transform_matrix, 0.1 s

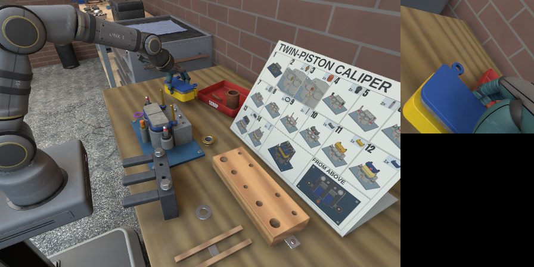R 554 176 69, 0 0 -100, 95 30 -1, 46, tips 13 10 105, 20 69 106, 6 69 106. Base. Camera 305 -563 457, 32 72 -62, 90 -43 -3
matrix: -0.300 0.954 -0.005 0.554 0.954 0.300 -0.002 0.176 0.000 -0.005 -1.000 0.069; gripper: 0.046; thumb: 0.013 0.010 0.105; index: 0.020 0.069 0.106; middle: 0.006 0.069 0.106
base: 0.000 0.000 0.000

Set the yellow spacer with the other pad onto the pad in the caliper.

matrix: -0.280 0.960 -0.005 0.546 0.960 0.280 -0.003 0.164 -0.001 -0.006 -1.000 0.092; gripper: 0.032; thumb: 0.015 0.032 0.101; index: 0.019 0.058 0.105; middle: 0.005 0.057 0.103
